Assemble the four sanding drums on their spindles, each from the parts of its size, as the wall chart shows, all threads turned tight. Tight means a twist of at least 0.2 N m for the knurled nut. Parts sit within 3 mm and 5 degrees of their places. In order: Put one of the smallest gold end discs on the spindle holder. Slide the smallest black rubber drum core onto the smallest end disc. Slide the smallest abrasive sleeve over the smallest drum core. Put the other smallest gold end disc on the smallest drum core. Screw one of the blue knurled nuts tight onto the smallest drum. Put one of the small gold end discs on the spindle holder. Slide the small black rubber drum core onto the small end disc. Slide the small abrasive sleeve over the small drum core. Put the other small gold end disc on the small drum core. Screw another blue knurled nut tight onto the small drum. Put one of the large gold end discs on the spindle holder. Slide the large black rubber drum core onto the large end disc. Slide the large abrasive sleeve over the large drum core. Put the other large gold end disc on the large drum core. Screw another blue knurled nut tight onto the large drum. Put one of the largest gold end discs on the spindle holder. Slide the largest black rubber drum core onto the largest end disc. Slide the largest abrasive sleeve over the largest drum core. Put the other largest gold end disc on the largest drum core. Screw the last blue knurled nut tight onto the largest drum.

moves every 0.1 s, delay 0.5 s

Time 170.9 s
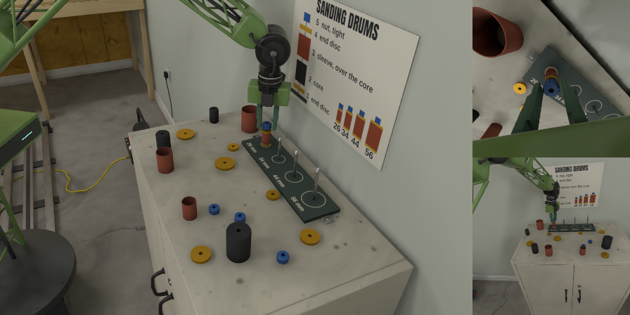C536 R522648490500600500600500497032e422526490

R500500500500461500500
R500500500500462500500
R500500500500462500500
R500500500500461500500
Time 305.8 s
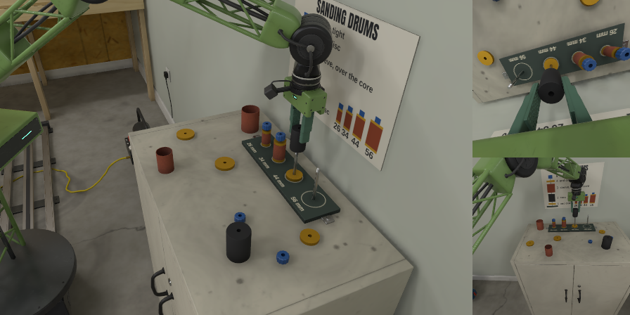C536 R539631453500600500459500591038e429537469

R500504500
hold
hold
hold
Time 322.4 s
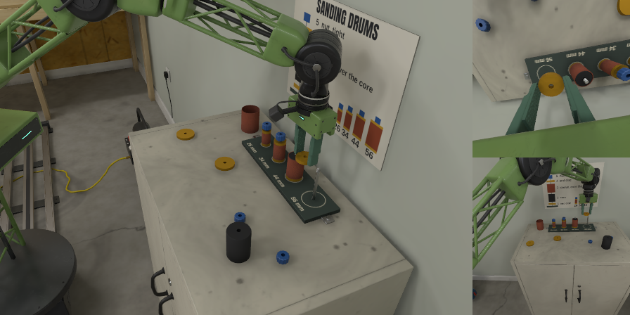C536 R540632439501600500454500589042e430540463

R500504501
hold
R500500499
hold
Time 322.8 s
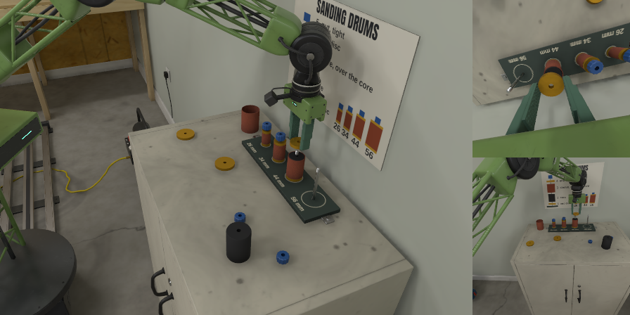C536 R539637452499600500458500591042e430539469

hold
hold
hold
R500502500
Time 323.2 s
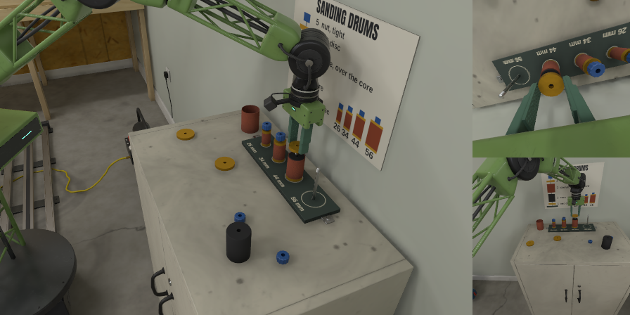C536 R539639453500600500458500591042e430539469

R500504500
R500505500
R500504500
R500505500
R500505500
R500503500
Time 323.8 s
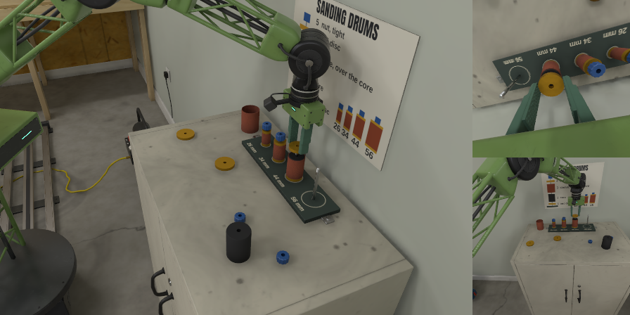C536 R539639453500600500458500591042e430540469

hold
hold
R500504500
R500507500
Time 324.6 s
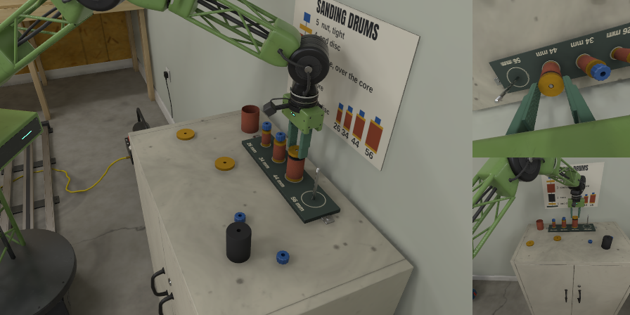C536 R539642453500600500458500591042e431541469

hold
hold
hold
R499493498500499500500
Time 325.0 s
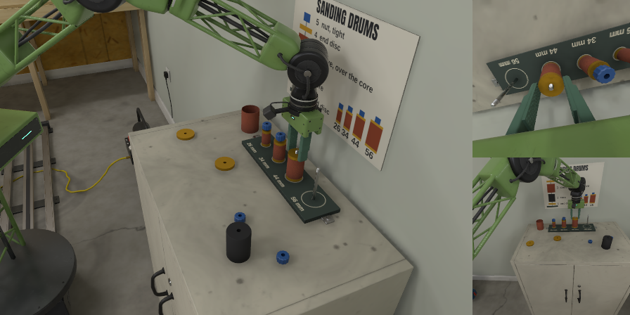C536 R539644453500600500458500591048e431541469

R495486494500497500487
R486486485500492500500
R478492477500488500500
R475496474500485500500
R475498474500484500500
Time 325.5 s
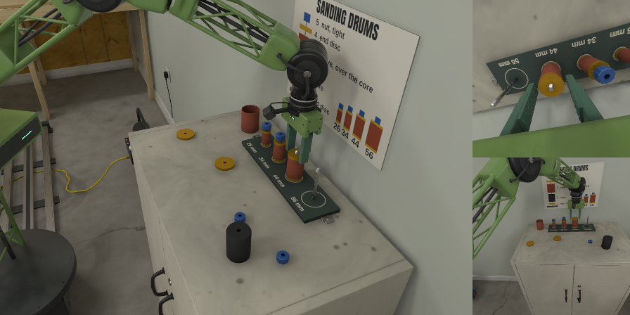C536 R539644453500600500458500591053e431541469

R477500475500483501500
R478500476500483500500
R478501477500483500500
R478502477500483500500
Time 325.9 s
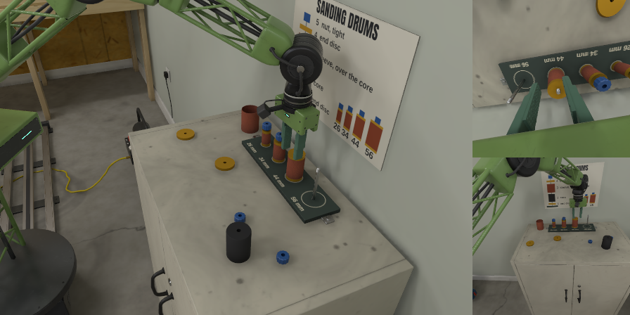C536 R532639445500600500446500584040e425533464

R478504476500483501500
R478505476500483501500
R478509476500483500500
R477513477500484500500
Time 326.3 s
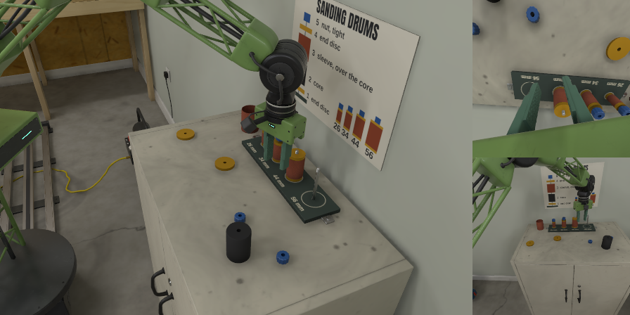C536 R522639434501600500426500567040e419527458

R479520478499485500500
R483526482499486500500
R490525490500491500500
R496519496
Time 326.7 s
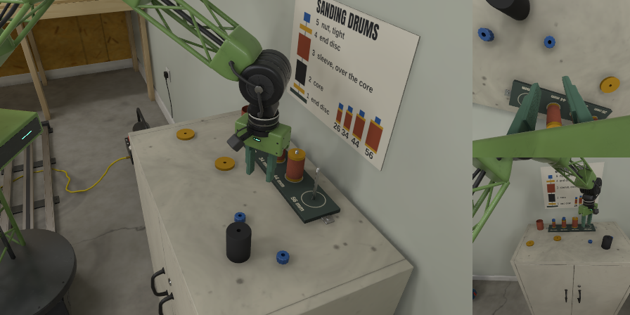C536 R512641423500600500411500545040e414524451

R500511499
R500505500
hold
hold
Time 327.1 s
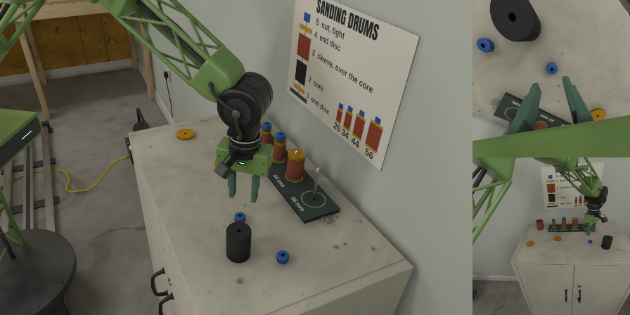C536 R504651414500600500403500524040e413525446

hold
hold
hold
R500509500
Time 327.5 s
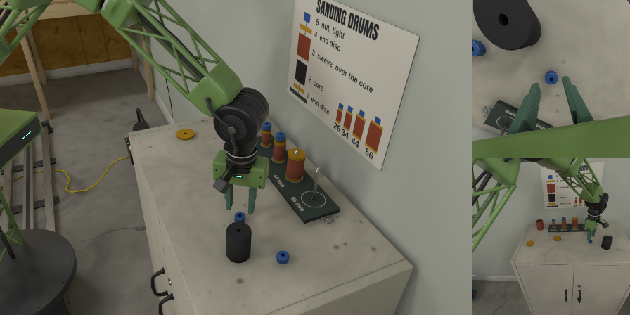C536 R504655413500600500403500523040e414526445

R500518500
R501521500
R500516500
R500510500
R500505500
hold
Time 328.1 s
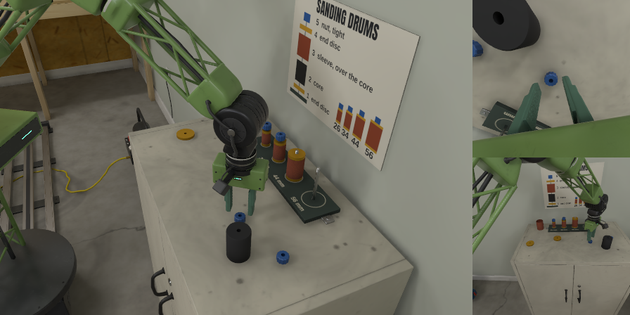C536 R504659413500600500403500523040e415528445

R500500500500499500475
hold
hold
hold
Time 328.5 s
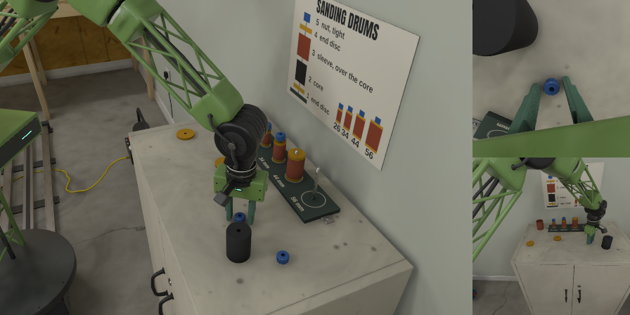C536 R504664413500600500403500523040e417530444

hold
hold
R500490500500499500500
R501478501500496500500
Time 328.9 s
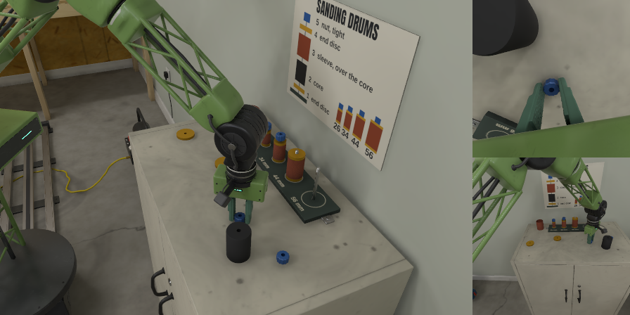C536 R504664413500600500403500522025e417530444

R503466504500491500500
R506460507500486500500
R511460512500484500500
R515465516500483500500
R519473520500483500500
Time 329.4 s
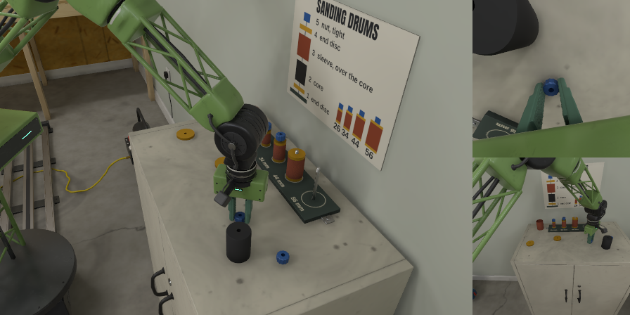C536 R504661413500600500402500521025e416528445

R521479523500483500500
R524486525500483500500
R525491526500483500500
R526494527500483500500
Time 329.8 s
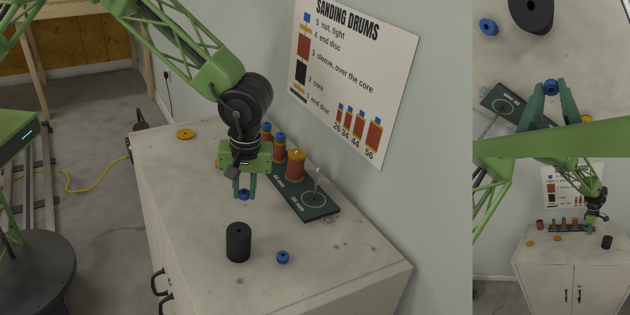C536 R507644418500600500400500499025e412523450

R527496528500483500500
R528498530500483500500
R530500532500483500500
R529502531500486500500
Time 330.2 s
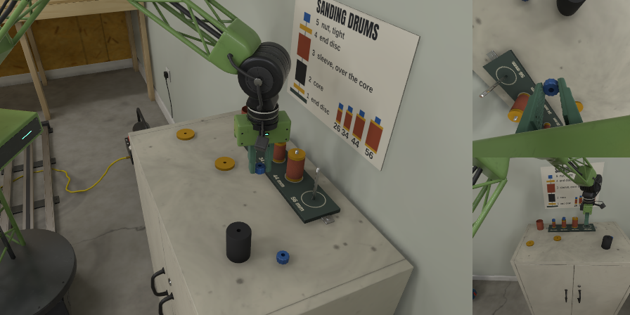C536 R517636428500600500404500473025e416525457

R526505527501489500500
R517508518501493499500
R509512510
R504508504
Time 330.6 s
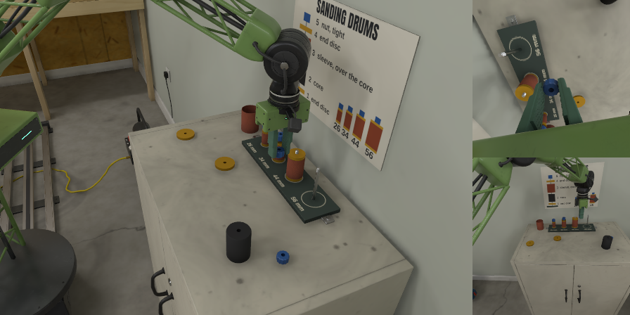C536 R529634442500600500414499448025e424532464

hold
hold
R499500500
hold
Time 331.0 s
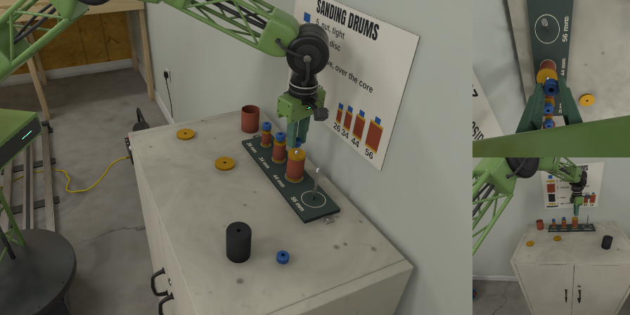C536 R538637452500600500423500437025e430539469

hold
hold
R500501500
R501503500
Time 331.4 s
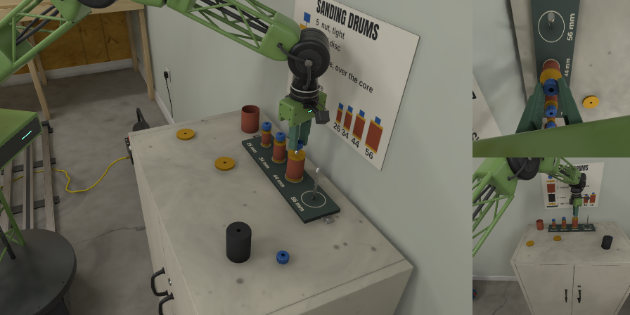C536 R539638453500600500423500437025e430539469

R501504500
R500505500
R500504500
R500504500
R500503500
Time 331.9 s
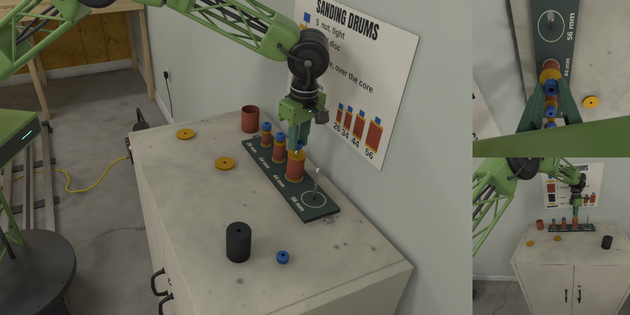C536 R539639453500600500423500437025e430539469

hold
hold
R500501500500517500500
R500501500500534500500
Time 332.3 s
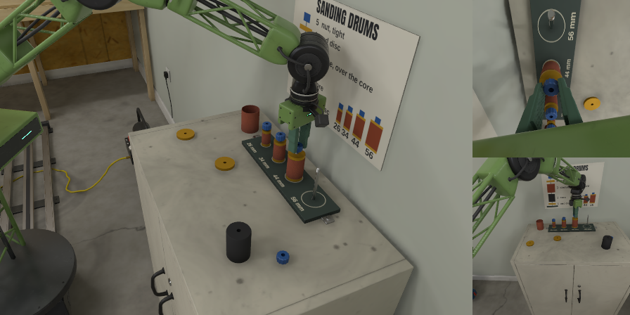C536 R539641453500600500423500437025e431540469

R500501500500539500500
R500501500500539501500
R500501500500539501500
R500501500500539500500
R500501500500539500500
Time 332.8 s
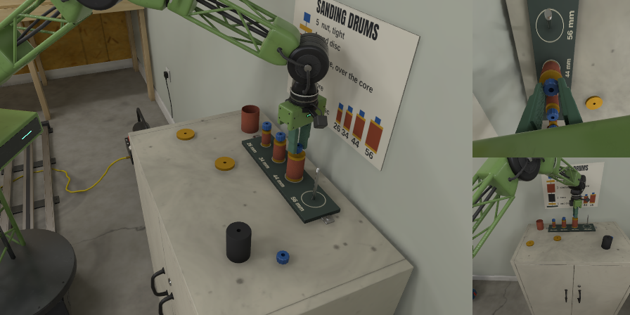C536 R539641453500600500412500452025e431540469

R500501500500539501500
R500501500500539501500
R500501500500539500500
R500501500500539500500
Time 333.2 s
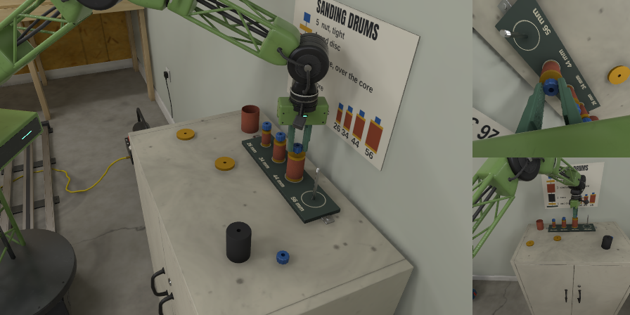C536 R539641453500600500401500510025e431540469

R500501500500539500500
R500501500500539500500
R500501500500539500500
R500501500500539500500
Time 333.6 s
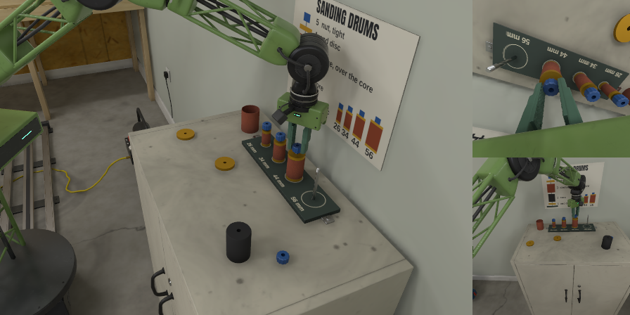C536 R539641453500600500424500565025e431540469

R500501500501539500500
R500501500501539500500
R500501500500539500500
R500501500500539500500
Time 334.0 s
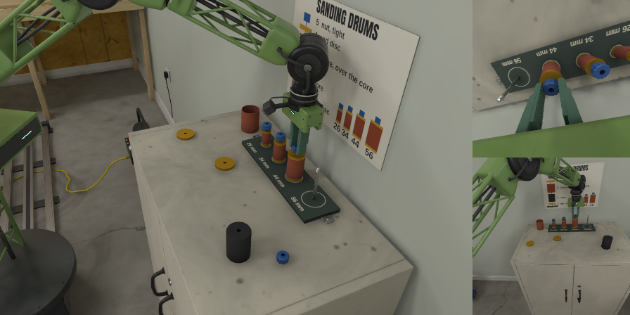C536 R539641453500600500475500597025e431540469

R500501500501539500500
R500501500500539500500
R500501500500539500500
R500501500500539500500
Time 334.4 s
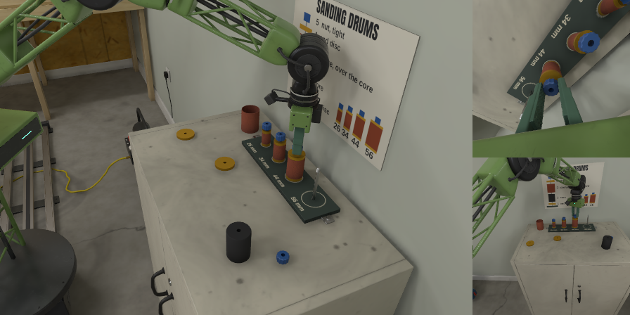C536 R539641453500600500534500594025e431540469

R500501500500539500500
R500501500500539500500
R500501500500539500500
R500501500500539500500
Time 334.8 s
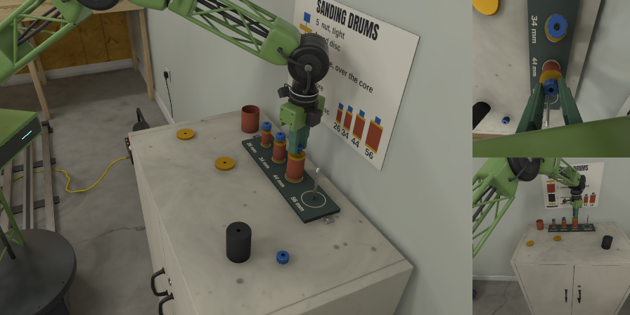C536 R539641453500600500582500558025e431540469

R500501500500539500500
R500501500500539500500
R500501500500533500500
R500501500500517500500
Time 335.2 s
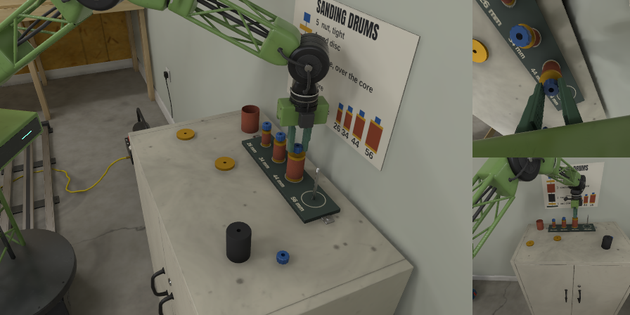C536 R539641453500600500600500501025e431540469

hold
hold
R500501500500483500510
R500501500500466500507
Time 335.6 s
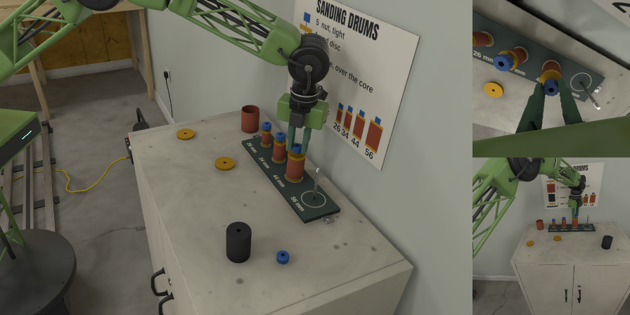C536 R539641453500600500584500445025e431540469

R500501500500461500500
R500500500500460499500
R501499500500460500500
R500499500500461500500
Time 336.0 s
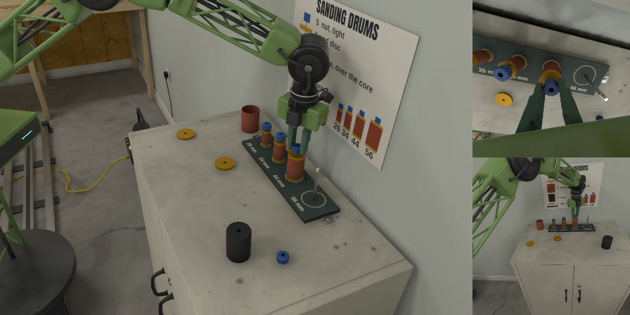C536 R539641453500600500580500441025e431540469

R500501500500461500500
R500499500500461500500
R500500500500461500500
R500501500500461500500
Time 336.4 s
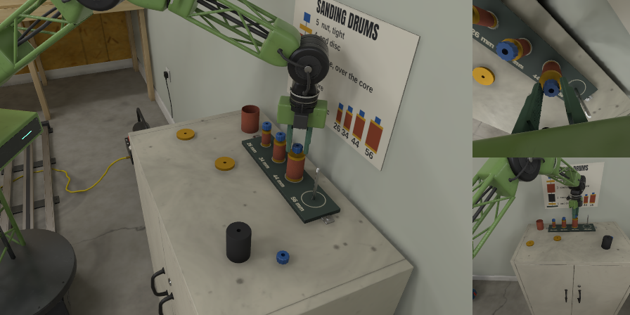C536 R539642453500600500600500497032e431540469

R500500500500461500500
R500500500500460500500
R500500500500460500500
R500500500500461500500
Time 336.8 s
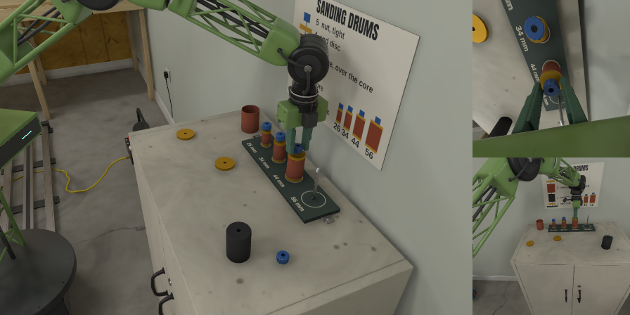C536 R539641453500600500584500555032e431540469

R500500500500461500500
R500500500500461500500
R500500500500461500500
R500500500500461500500
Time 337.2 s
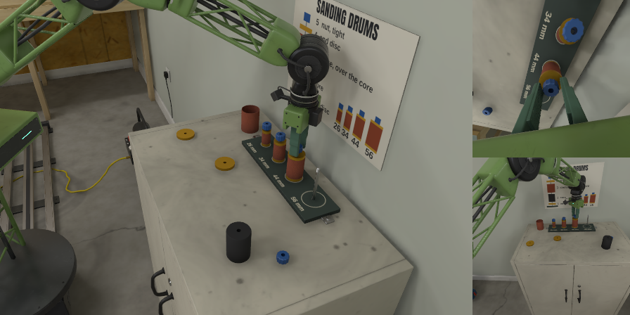C536 R539642453500600500537500593032e431540469

R500500500500461500500
R500500500500461500500
R500500500500461500500
R500500500500461500500
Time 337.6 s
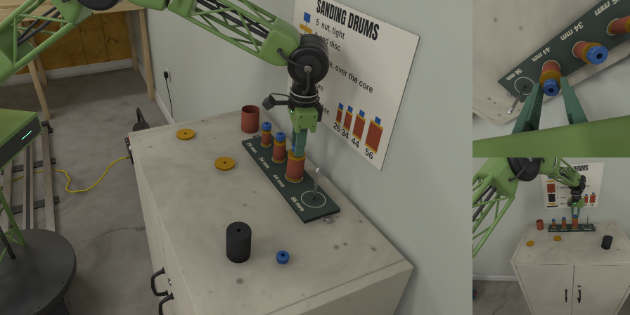C536 R539641453500600500477500597032e431540469

R500500500500460500500
R500500500500460500500
R500500500500461500500
R500500500500461500500
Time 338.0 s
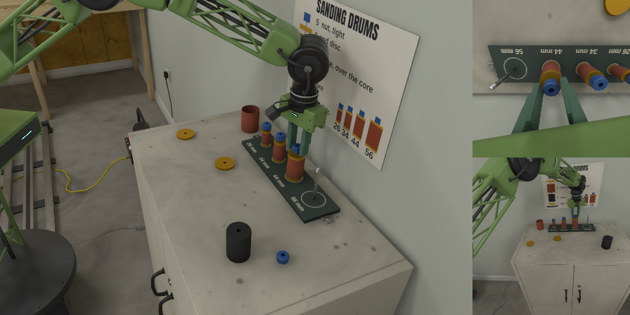C536 R539642453500600500426500567032e431540469

R500500500500461500500
R500500500500461500500
R500500500500461500500
R500500500500473500484
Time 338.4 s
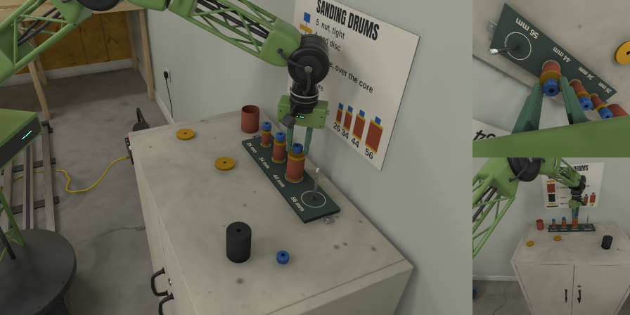C536 R539641453500600500401500512032e431540469

R500499500500504499500
R500500500500530499500
R500500500500539500500
R500500500500540500500
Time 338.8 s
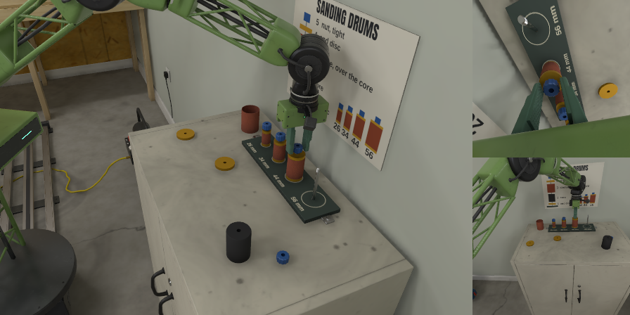C536 R539642453500600500412500453032e431541469

R500500500500540500500
R500500500500539500500
R500500500500539500500
R500500500500540500500
